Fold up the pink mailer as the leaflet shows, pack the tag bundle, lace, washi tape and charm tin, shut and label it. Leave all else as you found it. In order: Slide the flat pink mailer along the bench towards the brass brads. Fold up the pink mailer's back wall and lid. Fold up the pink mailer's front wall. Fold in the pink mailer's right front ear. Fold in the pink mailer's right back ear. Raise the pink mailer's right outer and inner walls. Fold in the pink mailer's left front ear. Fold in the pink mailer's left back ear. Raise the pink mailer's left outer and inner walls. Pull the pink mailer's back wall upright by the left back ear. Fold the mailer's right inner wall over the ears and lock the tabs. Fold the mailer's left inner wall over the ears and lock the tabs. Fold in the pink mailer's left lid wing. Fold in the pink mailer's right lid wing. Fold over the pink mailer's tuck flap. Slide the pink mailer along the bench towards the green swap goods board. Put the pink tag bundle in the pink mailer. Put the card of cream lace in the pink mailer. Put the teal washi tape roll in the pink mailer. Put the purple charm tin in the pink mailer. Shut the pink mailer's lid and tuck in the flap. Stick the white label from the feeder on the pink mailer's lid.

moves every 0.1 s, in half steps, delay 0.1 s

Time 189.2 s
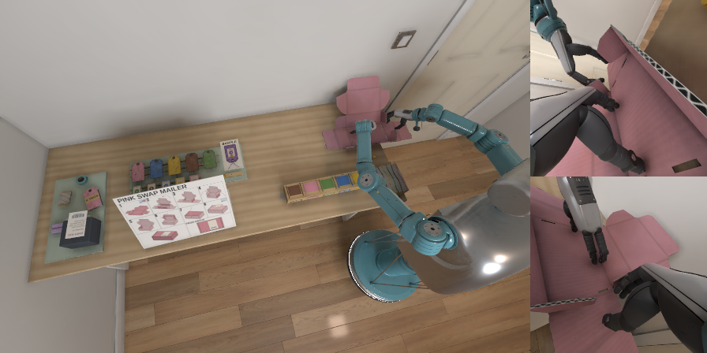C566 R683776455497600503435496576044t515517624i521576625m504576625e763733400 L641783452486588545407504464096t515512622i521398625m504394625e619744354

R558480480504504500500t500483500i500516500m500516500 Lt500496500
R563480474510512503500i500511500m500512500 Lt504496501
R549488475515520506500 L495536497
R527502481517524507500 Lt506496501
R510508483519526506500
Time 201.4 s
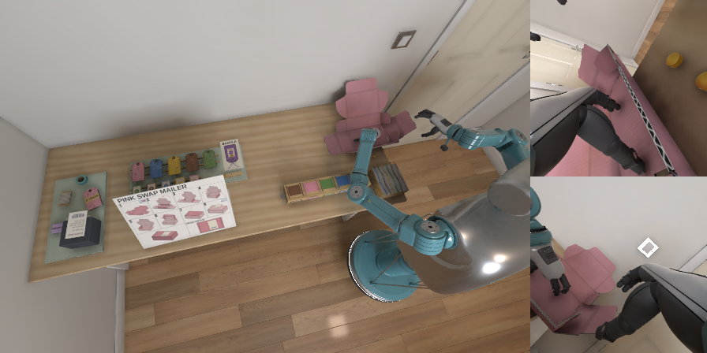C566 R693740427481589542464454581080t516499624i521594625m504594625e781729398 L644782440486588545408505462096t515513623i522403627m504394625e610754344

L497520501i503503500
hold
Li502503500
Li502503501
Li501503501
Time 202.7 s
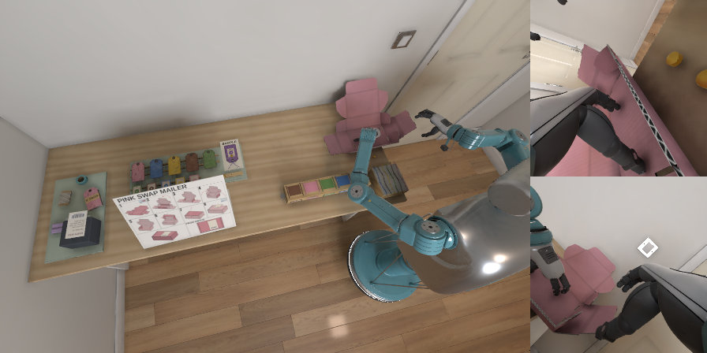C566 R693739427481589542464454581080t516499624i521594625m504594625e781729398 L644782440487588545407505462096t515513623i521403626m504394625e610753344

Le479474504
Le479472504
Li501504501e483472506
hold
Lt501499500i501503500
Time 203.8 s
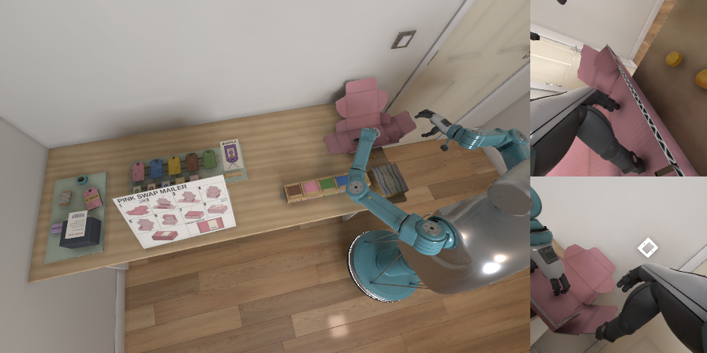C566 R693739427481589542464454581080t516499624i521594625m504594625e781729398 L643783440486589544407504462096t515511622i521402626m504394625e605746345

Li501505501
hold
R495504504499498497500t499495500i500506500m500505500 L497516501t501486503i500507501m500506500
R488508509498494496500t500490499i500510500m500511500 L499512502t500482502i500510500m500511500
R480512514494490494500t500490498i500510499m500511500 L499504502t500482502m500512500
R474516517492484491500 L499496502496498502500t501486501i501510500m500512500
R469518517493482489500t500497499 L500468500t501489500i501510500m500512500
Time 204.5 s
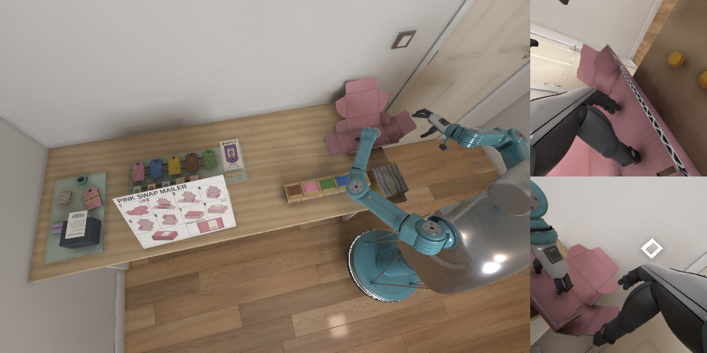C566 R691741428482590539459457581096t515491624i521604625m504604625e780729398 L644782440485589544407503462078t514498624i520407626m504403625e605746345

R469518517493480489500 L500428500t501491500i500510500m500512500
R469518517492480491500 L498406496501494498500t500491500i500510500m500512500
R469518517492482491500 L493410492500488496500t500501500i500500499m500501500
R469520517492482491500 L487436486498480492500t501489498i500508499m500504499
R469520517492482491500 L481468480497472489500t500501500i500503500m500502500
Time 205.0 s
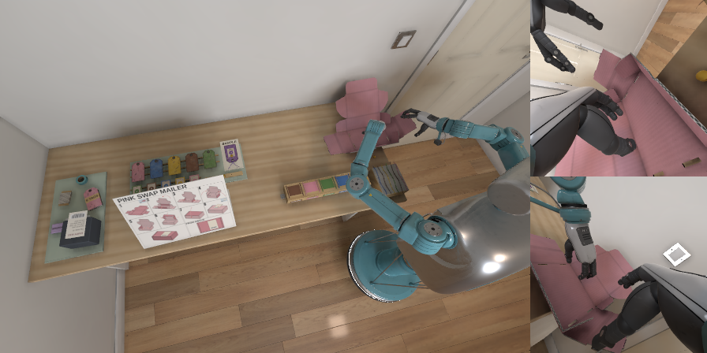C566 R683746432485594529442468575096t515488623i521603625m504606625e775728400 L643765439484589542409504458050t515485625i521420626m504420625e602739347

R468518519493482489500 L480492475496466486500t500497500i500505500m500505500e469504473
R468518519494480490500 L480500475497464485500m500504500
R469518517492480491500 L480500475499464486500t501488498i500507499
R470520515492482491500 L480500475498464487500t500499500i500501500
R469518517492482491500 L480500475496466486500i500499500
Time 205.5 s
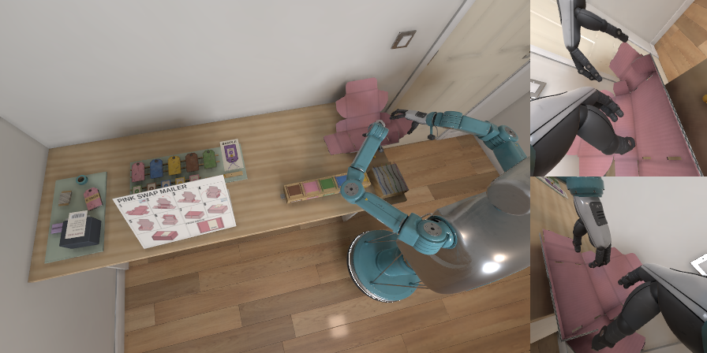C566 R675751437490597520427479565096t515488623i521603625m504606625e768727401 L638761433483592536426512433041t515480624i521426625m504424625e595740340

R469520517493482489500 L477502475497466485500
R468518519493482489500 L477500475499464486500
R468520516493482492500 L480502475498464487500
R468520516493480492500 L480500475496466486500t500501500
R469520517493480489500 L480500475496466486500
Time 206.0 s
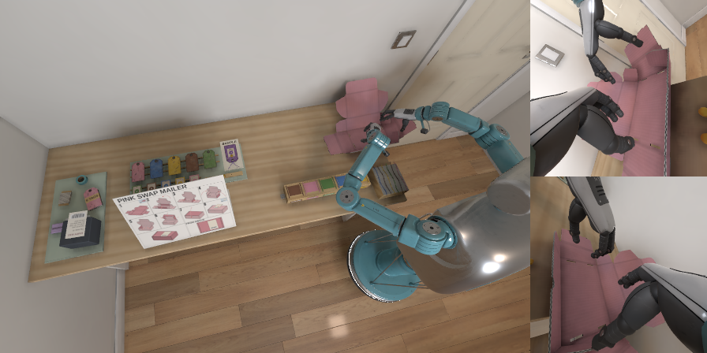C566 R667756441497599512416491553096t515488623i521603625m504606625e757726402 L632761426485595529453519414042t515481624i521425625m504424625e591743334

R472526516493484489500 L477500475496464486500
R477538512495488493500 L477500475499464486500
R486550508498492496500 L480500475499466486500
R494554503498496499500e491518495 L480500475496466486500
R499556502 L479500476496466486500
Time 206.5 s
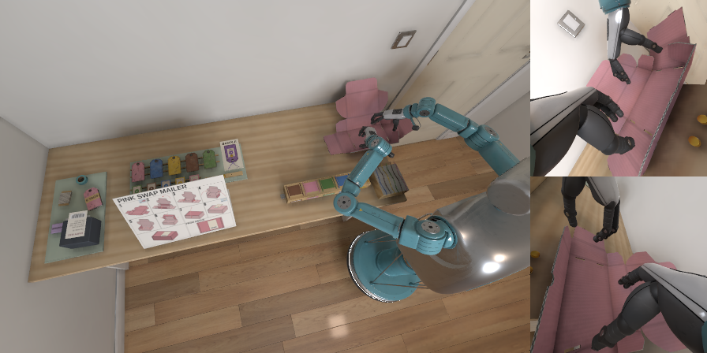C566 R661764444504600506409501542096t515488623i521603625m504606625e745726400 L627761419489597523485521403042t515482624i521425625m504424625e589746329

R502556501 L480500475496464486500
R502558501 L480508475498466487500
R500556500 L481520477498468487500
R498548499 L486540488498476492500e497516485
R500532500 L494560499
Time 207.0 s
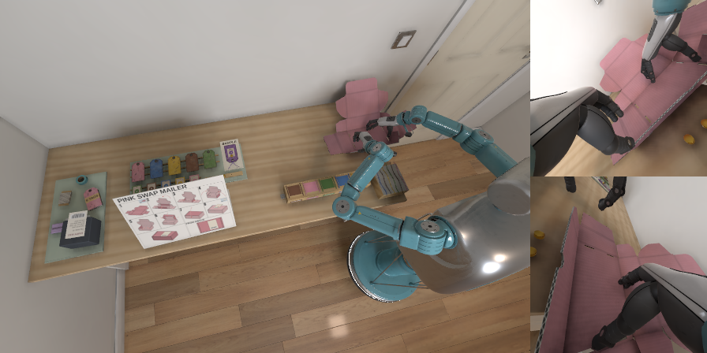C566 R661779444504600506409501541096t515488623i521603625m504606625e745733399 L622763412495598518518518403042t515482624i521425625m504424625e588749326

R500520500 L501568505
R502520501 L503560506
R503524499 L501540505
R503526499i500503499m500502501 L500520504
R503528499
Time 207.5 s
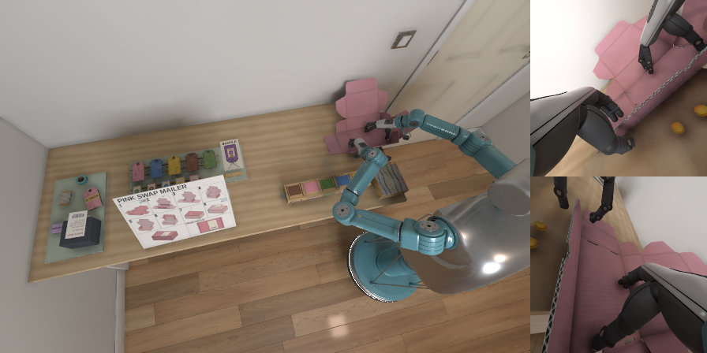C566 R660783444501600508409498541096t515488623i521603625m504605624e745736398 L622777412496598517523518404042t515482624i521425625m504424625e590754322

Ri501503499 L499502502
Rm500503501
hold
Ri500499500m501504501
Rt501502500m501505501
hold
Rm501506502 L497502505
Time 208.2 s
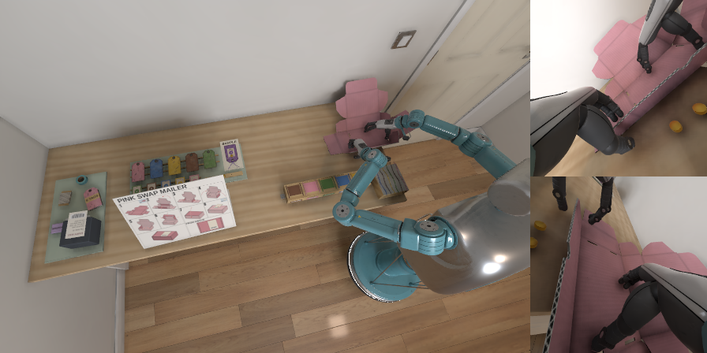C566 R660783444501600508409497541096t515487622i521605624m504605625e745736398 L622777412496598517523518404042t515482624i521425625m504424625e590755322

Rt501504501 L496504507
Rt501505501
Rt501506501
Rt501507502m500506500 L498502503
Rt501505501
Rm500506499
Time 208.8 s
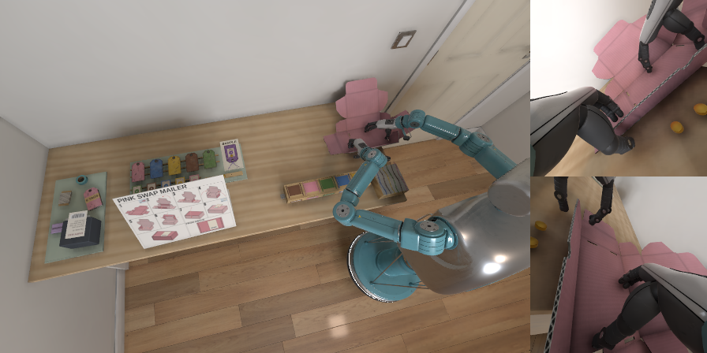C566 R661783444500600508409497541096t516489622i521605624m504605626e746736398 L622777413495598517523518404042t515482624i521425625m504424625e590755322

hold
Rt500504501m500507499
hold
hold
hold
R501528494m500505500 L498502499
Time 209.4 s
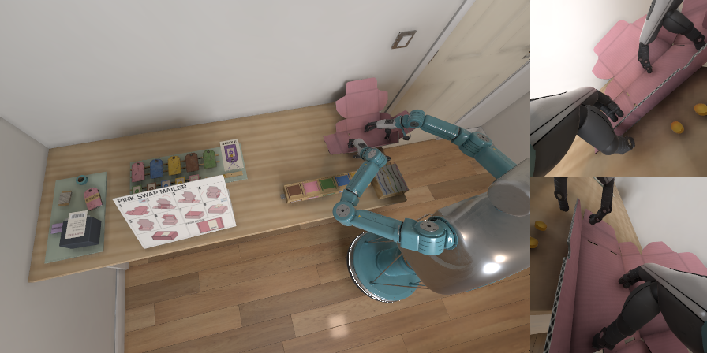C566 R660783444501600508409498541096t515489622i521605624m504607625e745736398 L621777413496598517523518404042t515482624i521425625m504424625e590755322

R503528486 L500502496
R505528480m501502500 L502502489
R507528472t504503501m502500500 L503502483
R508528466m503497501 L503502479
R509526464t509501501m503493502 L505502475
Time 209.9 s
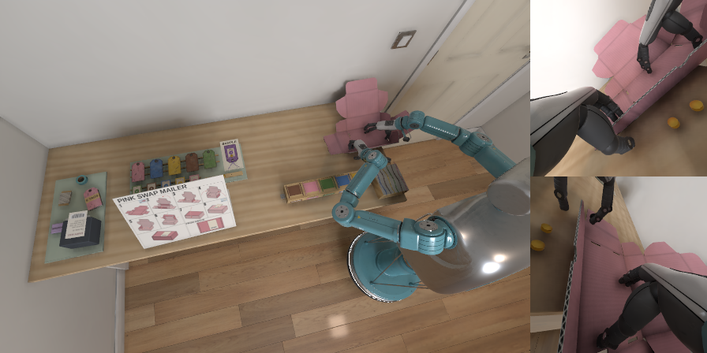C566 R661783442502600508409499542096t509492623i521606624m502615624e747736398 L622777410496598517523518404042t515482624i521425625m504424625e589755321

R511526460t511501501m503491502e523508500 L504502477
R511526460t512501501m503489503 L504502481
R510526471t512502501m503488503 L503500486
R507526488t511502501m503488503 L502502492
R504528500i500498500m502488503
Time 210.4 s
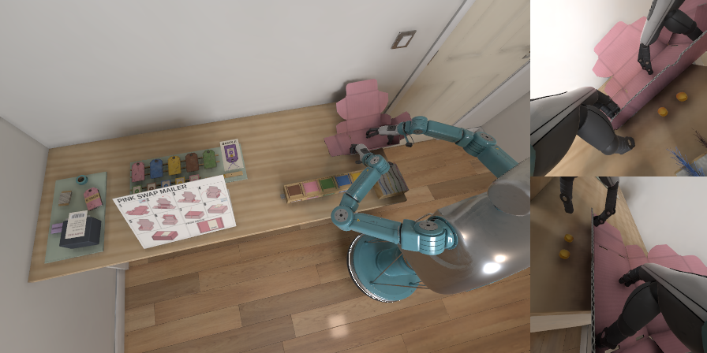C566 R662783434502600508409499541096t513491623i521606624m504612624e752737399 L623777405495598517523518404042t515482624i521425625m504424625e588755317

R502528508t509502501i500499501m501488503
R503528506t508503501i500500501
Ri500501500m499489502
hold
Rt504505501m498490502 L499502502
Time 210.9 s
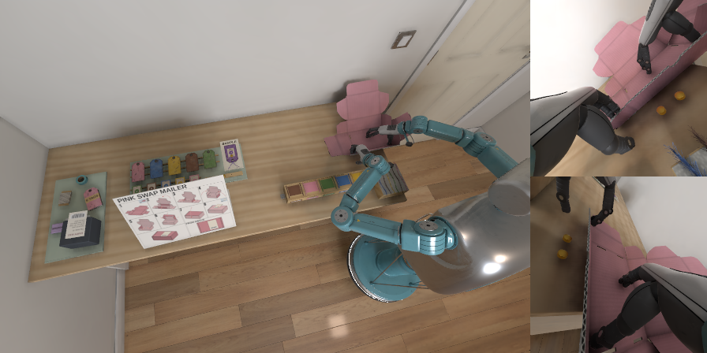C566 R661783435501600508408497540096t518488622i521605625m507607625e751737399 L623777404496598517523518404043t515482624i521424625m504424625e588755317

Rt504505501
Rt503505501i500503499m497490503 Li500501501
Rt502504501
Ri500504499m497490503 L499504502
Rt501504500i500501499m496490502
Rt501505501 L501504503
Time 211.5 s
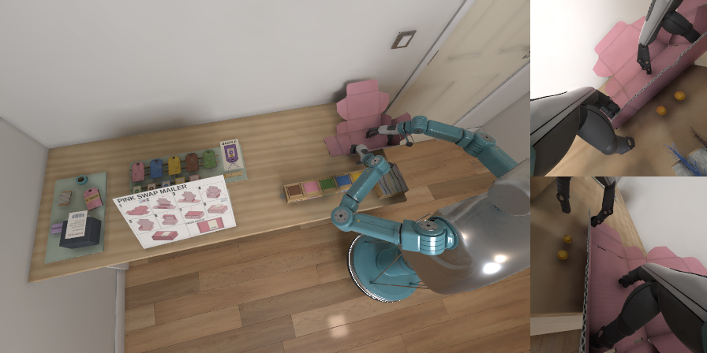C566 R661783435500600508408497540096t518488622i521606624m506607625e751737399 L623777404496598517523518404042t515482624i521424626m504424625e587755317

Rt501505501 Li500501499
Rm497490502
Rt501506501 L499502502
hold
Rt500505501m497490502
Ri500500501m497490502
Rt500504501
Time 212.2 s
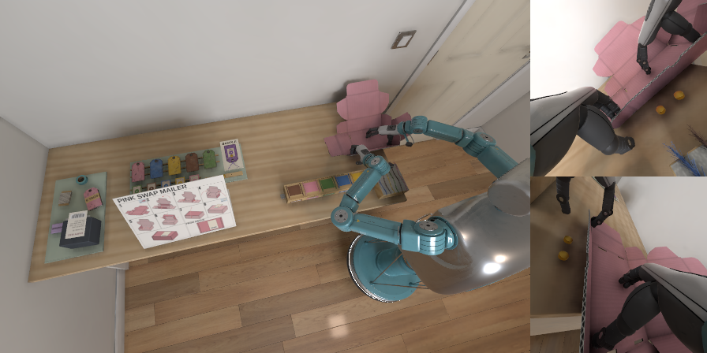C566 R661783435501600507408498540096t517489622i521606624m504606625e751737399 L623777404496598517523518404042t515482624i521425625m504424625e587755317

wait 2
Rt500505501
Rt499505501m497491502
hold
L498502511
Rm498491502 L494504531
L492504539
